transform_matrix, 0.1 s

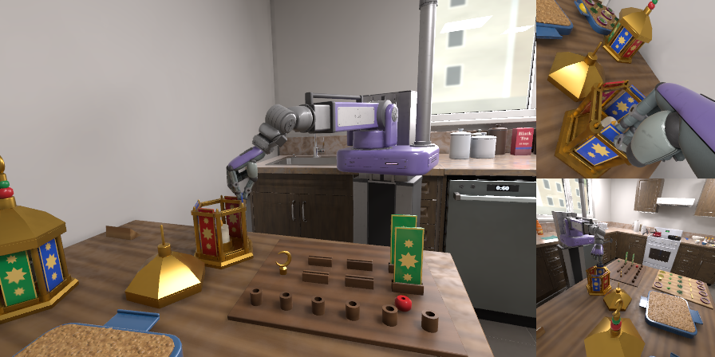R 687 -126 1015, 3 -3 -100, 73 -68 4, 0, tips 15 42 121, 23 55 121, 6 54 123, -8 28 64, -17 31 56. Base. Camera 1231 412 1200, -76 -62 -19, -62 78 -6
matrix: 0.679 0.734 0.028 0.687 0.734 -0.678 -0.029 -0.126 -0.002 0.040 -0.999 1.015; gripper: 0.000; thumb: 0.015 0.042 0.121; index: 0.023 0.055 0.121; middle: 0.006 0.054 0.123; ring: -0.008 0.028 0.064; little: -0.017 0.031 0.056
base: 0.000 0.000 0.000

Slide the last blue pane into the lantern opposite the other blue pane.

matrix: 0.679 0.733 0.034 0.687 0.734 -0.678 -0.028 -0.126 0.002 0.044 -0.999 1.016; thumb: 0.023 0.088 0.083; index: 0.018 0.029 0.107; middle: 0.003 0.025 0.103; little: -0.016 0.031 0.058
